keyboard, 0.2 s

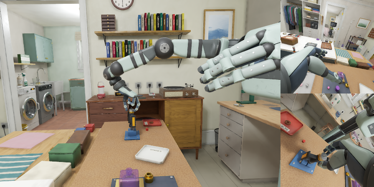R -49 198 834, -1 100 0, 98 1 -20, 30, tips 13 16 105, 20 60 106, 5 57 106, -8 35 49. L 132 8 255, -42 48 77, 89 4 46, 81, tips 13 10 103, 18 -89 104, 3 -89 105, -11 -90 102. Base. Camera 338, 0 14 99, 100 2 0

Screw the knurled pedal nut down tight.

R> w1 q23 z8 thumb -1 1 0 middle 0 1 0 ring 0 -1 2
